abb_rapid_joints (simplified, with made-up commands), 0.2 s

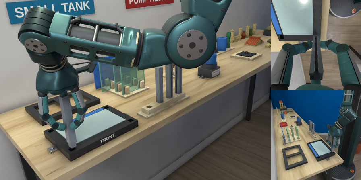R joints -43 15 90 -40 -96 -107, 415 221 946, -1 -1 -100, -80 60 0, 14, tips 0 -16 151, 15 9 151, -11 6 150. Torso joints 828. Base. Camera -63 489 1238, 62 -68 -38, -75 -66 -6
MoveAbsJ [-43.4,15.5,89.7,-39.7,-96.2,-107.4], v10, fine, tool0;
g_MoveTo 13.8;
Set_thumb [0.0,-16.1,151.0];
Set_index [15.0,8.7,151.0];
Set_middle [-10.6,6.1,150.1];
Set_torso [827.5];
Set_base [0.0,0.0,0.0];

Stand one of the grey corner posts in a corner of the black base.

MoveAbsJ [-44.3,15.9,88.9,-40.6,-96.9,-106.4], v20, fine, tool0;
g_MoveTo 0.4;
Set_thumb [1.0,-3.2,145.0];
Set_index [2.0,-6.3,142.1];
Set_middle [-8.6,4.1,149.1];
Set_base [-0.2,0.0,0.0];
